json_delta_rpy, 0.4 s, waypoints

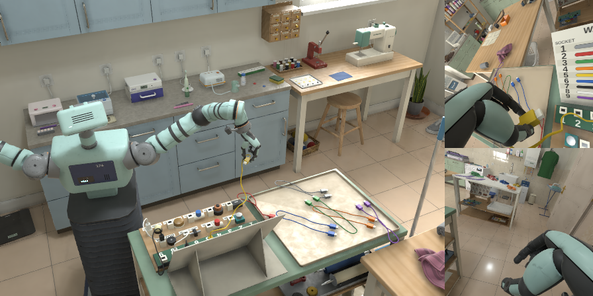R 430 -333 245, 0 50 -86, 100 0 0, 16, tips 12 20 104, 13 59 105, 6 36 62. L 365 633 337, 0 -25 -97, -43 -88 22, 5, tips 13 -27 104, 15 -52 105, 6 -37 53. Base. Camera 1745 297 1320, -82 14 -55, 18 98 -2

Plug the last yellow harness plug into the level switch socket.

{"right": {"position": {"x": -0.5, "y": 0.5, "z": 0.4}, "grip": 0.20, "thumb": {"thumb_x": 0.1, "thumb_y": 0.0, "thumb_z": 0.0}, "index": {"index_x": -0.8, "index_y": 0.5, "index_z": 0.4}, "middle": {"middle_x": 0.0, "middle_y": 1.0, "middle_z": -0.8}}, "left": {"position": {"x": 11.7, "y": -50.5, "z": 16.6}, "rotation": {"roll": 4.2, "pitch": 4.1, "yaw": -24.0}, "grip": 0.00, "thumb": {"thumb_x": 3.2, "thumb_y": -19.1, "thumb_z": -7.1}, "index": {"index_x": 1.3, "index_y": 18.6, "index_z": -7.3}}, "base": {"forward": 0.1, "left": -0.3, "turn_left": 0.0}}
